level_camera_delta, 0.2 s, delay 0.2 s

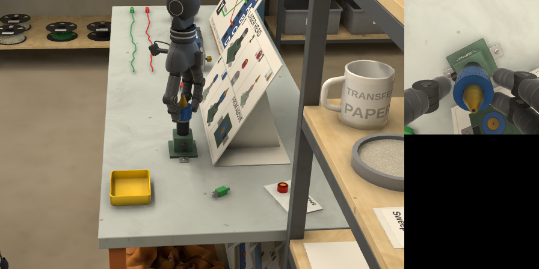R -33 729 1479, 0 100 0, 43 0 90, 45, tips 0 -35 177, 15 33 179, -15 33 178. Camera 849, 1 48 88, 100 -2 0

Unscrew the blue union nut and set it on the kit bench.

R499500501500588500501t500500501i500500500m500500500
